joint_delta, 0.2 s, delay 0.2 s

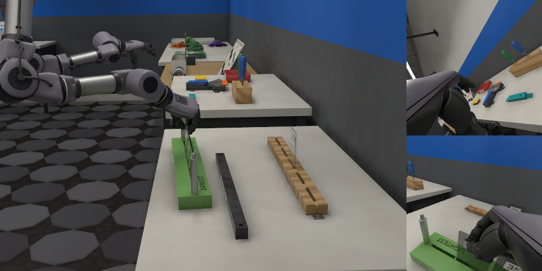R joints -22 18 112 16 -37 37, 418 -316 117, 29 39 -88, 92 -38 13, 0, tips 15 38 123, 21 52 125, 5 51 124, -11 48 122, -29 49 109. L joints 5 2 93 -31 -29 26, 599 334 226, 55 25 -80, -80 -11 -59, 96, tips 15 12 123, 26 -105 124, 5 -106 125, -16 -106 122, -40 -102 103. Torso joints 643. Base. Camera -255 -1471 472, 51 81 -28, 84 -54 -2

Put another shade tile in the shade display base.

R499497491503511495501t500499500i500500500l499500500 L500500501500500500500 B500500500
